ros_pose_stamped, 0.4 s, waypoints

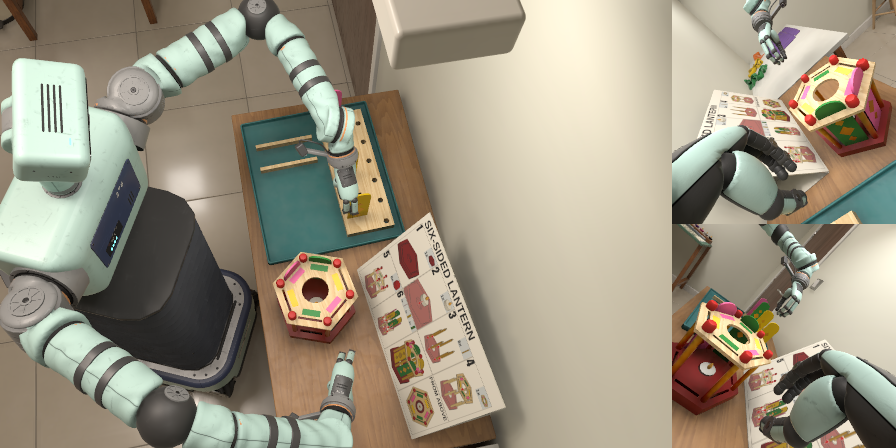R 585 -162 199, -3 32 -95, 7 94 32, 25, tips 13 21 104, 18 58 105, 3 59 105. L 510 195 222, -1 3 -100, -58 82 3, 20, tips 12 -23 105, 19 -55 106, 6 -56 105. Base. Camera 602 -368 1439, -7 38 -92, 97 23 2
right_pose: {position: {x: 0.5846, y: -0.1620, z: 0.1995}, orientation: {x: -0.034, y: -0.986, z: -0.163, w: 0.019}}
right_gripper: {position: 0.0252}
right_thumb: {thumb_x: 0.0127, thumb_y: 0.0207, thumb_z: 0.1040}
right_index: {index_x: 0.0180, index_y: 0.0581, index_z: 0.1050}
right_middle: {middle_x: 0.0035, middle_y: 0.0587, middle_z: 0.1048}
left_pose: {position: {x: 0.5098, y: 0.1955, z: 0.2223}, orientation: {x: 0.303, y: -0.953, z: -0.015, w: 0.002}}
left_gripper: {position: 0.0199}
left_thumb: {thumb_x: 0.0123, thumb_y: -0.0232, thumb_z: 0.1047}
left_index: {index_x: 0.0195, index_y: -0.0555, index_z: 0.1057}
left_middle: {middle_x: 0.0056, middle_y: -0.0559, middle_z: 0.1051}
base: {forward: 0.0000, left: 0.0000, turn_left: 0.000}

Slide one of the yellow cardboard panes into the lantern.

right_pose: {position: {x: 0.5849, y: -0.1614, z: 0.1995}, orientation: {x: -0.034, y: -0.986, z: -0.163, w: 0.019}}
right_gripper: {position: 0.0254}
right_thumb: {thumb_x: 0.0130, thumb_y: 0.0206, thumb_z: 0.1038}
right_index: {index_x: 0.0180, index_y: 0.0582, index_z: 0.1049}
right_middle: {middle_x: 0.0035, middle_y: 0.0588, middle_z: 0.1048}
left_pose: {position: {x: 0.5395, y: 0.2446, z: 0.1962}, orientation: {x: 0.234, y: -0.972, z: -0.034, w: 0.007}}
left_thumb: {thumb_x: 0.0122, thumb_y: -0.0233, thumb_z: 0.1046}
left_index: {index_x: 0.0195, index_y: -0.0556, index_z: 0.1057}
left_middle: {middle_x: 0.0056, middle_y: -0.0560, middle_z: 0.1050}
base: {forward: 0.0000, left: -0.0001, turn_left: 0.000}
